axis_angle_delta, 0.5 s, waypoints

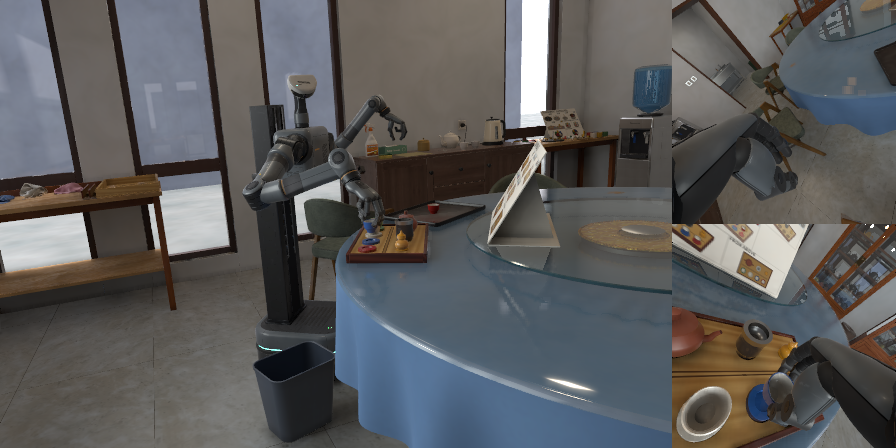R 467 -556 857, 0 0 -100, 85 -53 0, 39, tips 17 18 123, 26 75 124, 6 73 124, -13 42 57. L 375 554 1046, -1 0 -100, -99 -11 1, 22, tips 17 -28 123, 25 -66 125, 6 -66 124, -13 -40 67. Base. Camera 820 -2041 1212, -29 93 -23, 96 29 -7

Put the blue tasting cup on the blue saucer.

right position: -0.2 -0.1 -2.2; rotation: -0.78 0.51 -0.37 0.1; gripper: 2.4; thumb: 0.0 1.2 -0.2; index: 0.0 -0.6 -0.1; middle: 0.0 -0.5 -0.1; ring: 0.0 0.1 -0.1
left position: 0.0 0.0 0.0; gripper: 2.2; thumb: 0.0 0.0 0.0; index: 0.0 0.0 0.0; middle: 0.0 0.0 0.0; ring: 0.0 0.0 0.0
base: 0.0 0.0 0.0
